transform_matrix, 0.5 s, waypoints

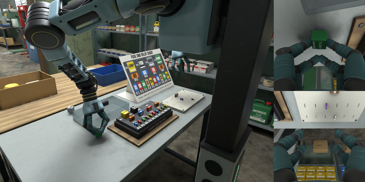R 242 -299 202, -35 1 -94, 0 -100 -1, 59, tips 19 -37 131, 19 38 131, -19 38 131, -19 -38 131. L 323 231 44, -40 7 -91, -18 -98 0, 21, tips 19 18 129, 19 -19 130, -19 -5 125, -19 5 125. Base. Camera -220 600 491, 62 -69 -38, -74 -67 0
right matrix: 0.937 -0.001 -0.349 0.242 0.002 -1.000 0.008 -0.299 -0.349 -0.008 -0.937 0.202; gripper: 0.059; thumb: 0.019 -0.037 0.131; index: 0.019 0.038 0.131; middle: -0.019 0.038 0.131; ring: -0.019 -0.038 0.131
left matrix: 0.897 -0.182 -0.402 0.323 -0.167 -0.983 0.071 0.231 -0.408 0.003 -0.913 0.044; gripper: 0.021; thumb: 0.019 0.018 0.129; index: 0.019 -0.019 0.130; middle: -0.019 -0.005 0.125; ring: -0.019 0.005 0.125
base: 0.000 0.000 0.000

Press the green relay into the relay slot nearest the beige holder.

right matrix: 0.937 -0.001 -0.349 0.241 0.002 -1.000 0.008 -0.300 -0.349 -0.008 -0.937 0.202; thumb: 0.019 -0.038 0.131; index: 0.019 0.037 0.131
left matrix: 0.913 -0.052 -0.405 0.322 -0.049 -0.999 0.019 0.217 -0.405 0.002 -0.914 0.124; gripper: 0.006; thumb: 0.019 -0.015 0.108; index: 0.019 0.030 0.089; middle: -0.019 0.031 0.094; ring: -0.019 -0.031 0.094
